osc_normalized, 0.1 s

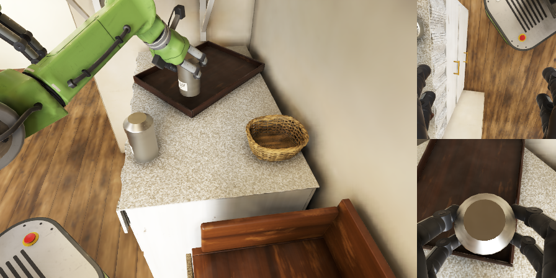R 672 -126 725, 65 7 -76, 11 -99 0, 54, tips 20 -36 146, 18 33 146, -18 32 146, -18 -35 146. L 318 19 824, 0 -4 -100, -78 63 -3, 126, tips 18 74 147, 18 -74 147, -18 -74 147, -18 74 147. Camera 206 -550 1076, 56 43 -71, 61 -80 0

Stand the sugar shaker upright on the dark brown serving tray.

[0.000, -0.001, -0.015, 0.000, 0.000, 0.000, 0.39, 0.000, 0.000, 0.000, 0.000, 0.000, 0.000, 0.000, 0.000, 0.000, 0.000, 0.000, 0.000, 0.000, 0.000, 0.000, 0.000, 0.000, 0.000, -1.00, 0.000, 0.000, 0.000, 0.000, 0.000, 0.000, 0.000, 0.000, 0.000, 0.000, 0.000, 0.000]
